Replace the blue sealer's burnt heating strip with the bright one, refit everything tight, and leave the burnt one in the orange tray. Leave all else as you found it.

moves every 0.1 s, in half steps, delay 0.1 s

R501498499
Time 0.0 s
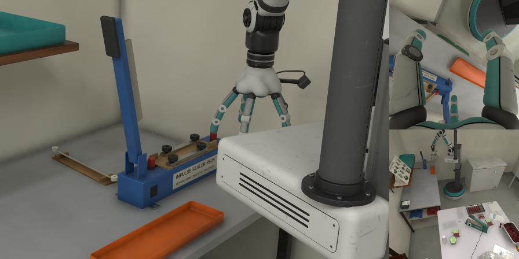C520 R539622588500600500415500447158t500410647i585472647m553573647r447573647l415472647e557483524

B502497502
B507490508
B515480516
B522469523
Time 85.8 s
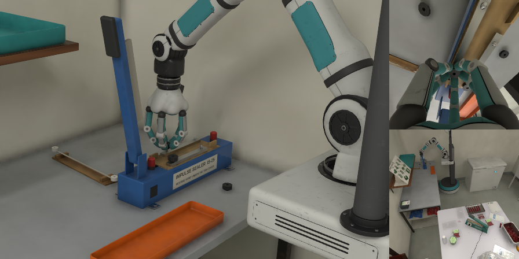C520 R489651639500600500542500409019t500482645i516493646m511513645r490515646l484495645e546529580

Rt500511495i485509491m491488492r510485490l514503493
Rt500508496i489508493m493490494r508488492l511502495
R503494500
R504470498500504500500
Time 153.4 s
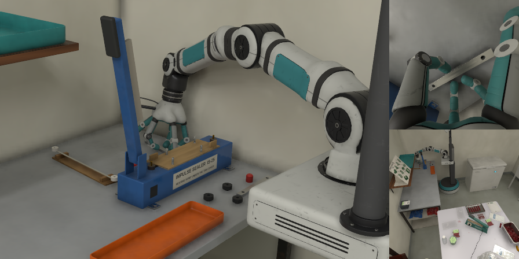C520 R485677693486599490578517561030t500477633i612464630m513519633r487518633l392465633e541580616

R501466499
R501436499500498500500t500503498i499501501m498498499r502498499l496499497
R503408497501490501500t500501500i500501500m499499500r501499500l496499496
R507396493504478501500t500501500r501499500
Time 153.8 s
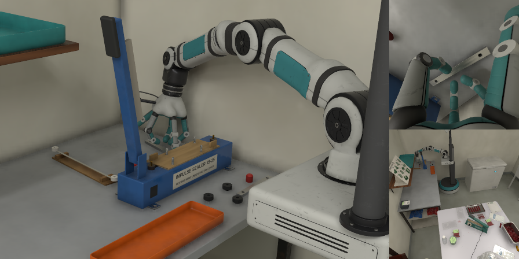C520 R485670693487599490577517561026t500479632i612463630m512517632r488517632l391465633e542576616

R521400476510448501500t500504498i498501502m498497498r502496498l500500499
R538418457513418501500t500501500i501499499m500499500r500499500l498499499
R554442441516406500500t500501499i500499500m499499499r501499499
R564466431514406499500t500499501i501499499m500500501r500501501
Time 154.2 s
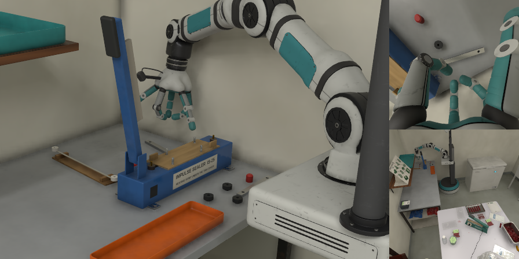C520 R489650689489599492550513586020t500482631i612464630m511515631r489514631l389464630e545558609

R569482425513404498500t500501500m499499500r501499500l500500501
R572492422511402496500t500505497i497501503m497496497r503496497l504501504
R575498422510400495500t500508495i494502506m495494495r505493495l506502505
R573502423508402494500t500499501i501500499m501501501r499501501l500500499
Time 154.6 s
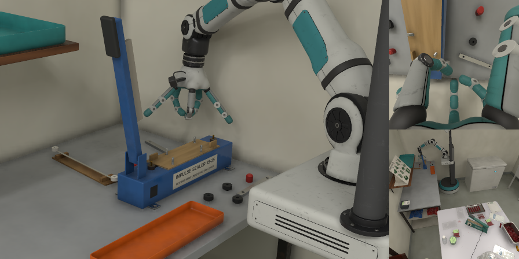C520 R503646673494600496481502598018t500483631i612463630m510514631r490514631l387463629e553537597

R566504428505410494500t500496504m502503503
R556508440504424496500t500495504l496499496
R535506464503452497500l496499497
hold
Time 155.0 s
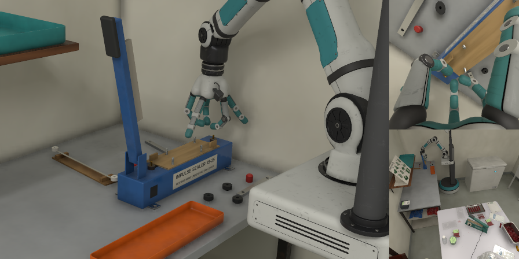C520 R517647659498600500425499566019t500482632i612463630m510514632r490514632l392465634e559526586

hold
R501500499l496499496
R503502497
R504522498l496499496
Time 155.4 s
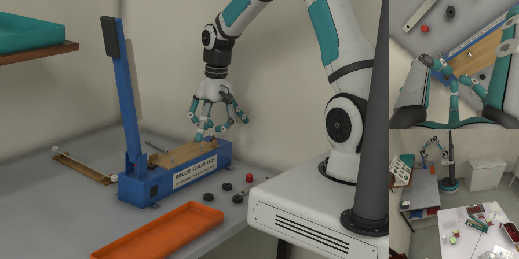C520 R518647657499600500420500560020t500482632i613463629m511515632r489515632l391464632e560526585

R504546498500500497500l496499496
R503554500
R500544500
R501524499
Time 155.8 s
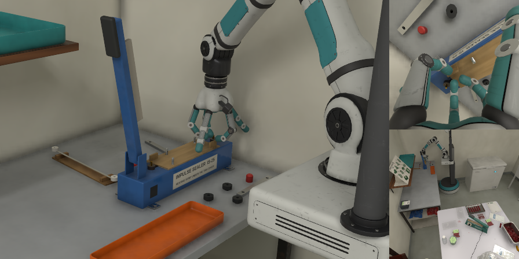C520 R519655657501600499420501560020t500482632i613463629m511515632r489515632l391465632e558529588

R503508497
hold
Rt500501500m500499500r500499500
Rt500505500m497496500r503496500
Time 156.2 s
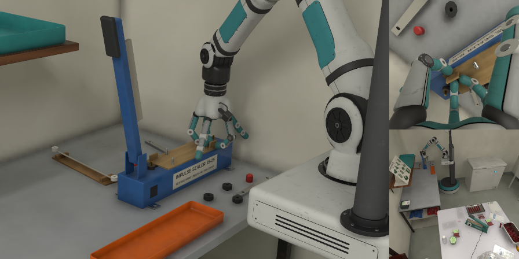C520 R519659657501600500420501560020t500482632i613463629m511515632r489515632l391465632e557530590

hold
Rt500505500m497496500r503496500
Rt500505500m497496500r503496500
Rt500505500m497496500r503496500
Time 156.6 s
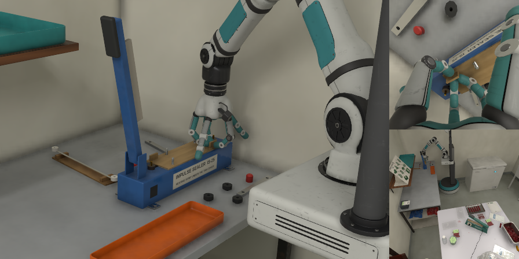C520 R519659657501600500420501560011t500487633i613463629m508511632r492511632l391465632e557530590

Rt500505500m497496500r503496500
Rt500501500m499499500r501500500
Rt500508493i497501502m495494493r505494493l498499498
Rt500516484i495502505m490487485r510487485l501500500
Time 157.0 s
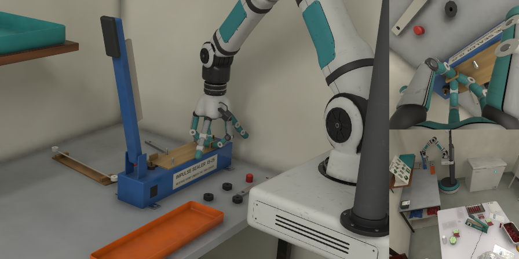C520 R519659657501600500420501560005t500490633i613463629m507509634r493509634l391465632e557530590

Rt500521477i494502505m487482478r513482479l504501503
R503498500t500520479i494502505m488482480l505502504
Rt500520479i494502505l504501503
Ri494502505l502500501
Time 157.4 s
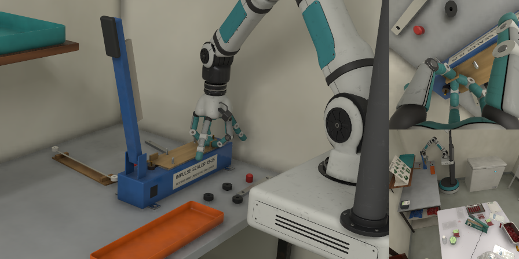C520 R519659657500600500420500560003t500492632i606466635m506509632r495509632l398467639e557530590

Ri494502504r511482481l501500500
Ri494502504
Ri495502504
R501494499i494502504
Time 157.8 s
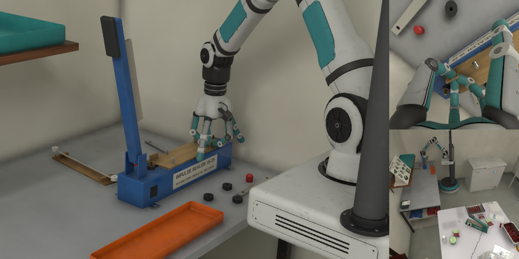C520 R519659657500600500420500560003t500492632i599468640m506509632r495509632l404469643e557530590

R501488499i496501503l496499497
R501482499i499500500r511481481
R501480499
R501480499t500520479i503499498m489481480
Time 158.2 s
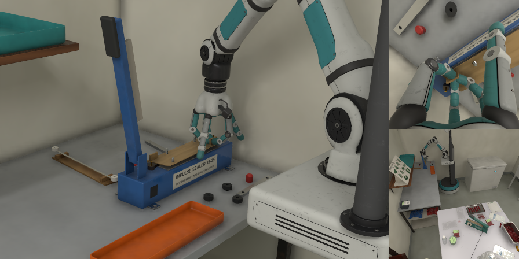C520 R519656657500600500420501560003t500492631i596469643m506509633r495509632l405469643e557529589

R503480500
R503478500
R503474500
R503472500
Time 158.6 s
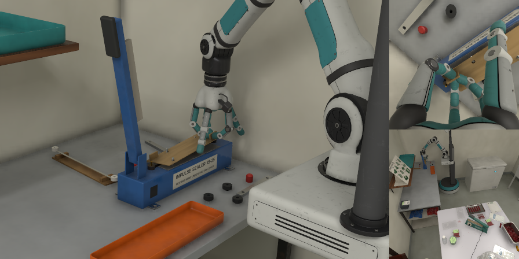C520 R519652657501600500420501560003t500492631i598468641m506509633r495509633l405469643e558528587

R503470500
R506480500
Rm488480478r510480479
R506496502
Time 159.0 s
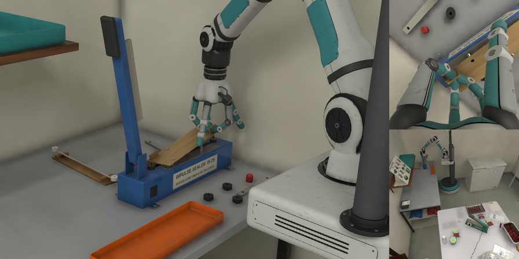C520 R518648656501600500420501560003t500492631i599468641m506509633r495509633l405469643e559526585

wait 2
R504498501
R503498500
R501498499
R500498497
hold
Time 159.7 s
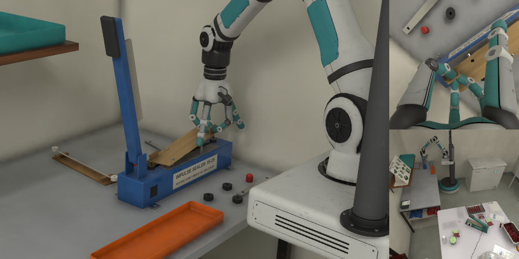C520 R518648656501600500420501560003t500492631i599468641m506509633r495509633l405469643e559526585

hold
R501496499
R501494499
R501492499
R501490499t500519480m489479477r509479478
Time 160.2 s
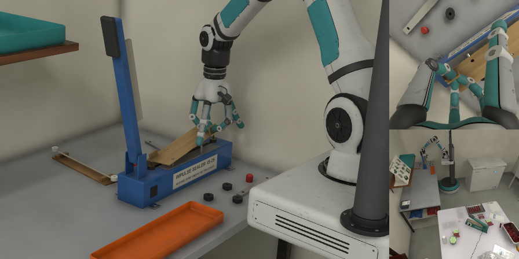C520 R518647656501600500420501560003t500492631i599468641m506509633r495509633l405469643e559526585

R501488499
R501484499
R503482500
R503480500
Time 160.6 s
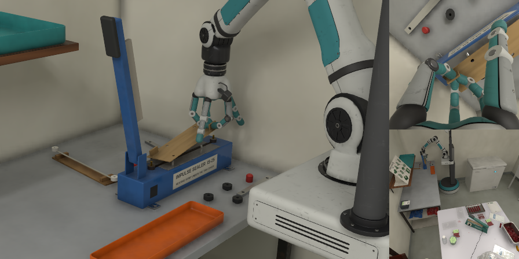C520 R518645656501600500420501560003t500492631i599468641m506509633r495509633l405469643e560525584

R501478499
R500476500
R500484500
hold
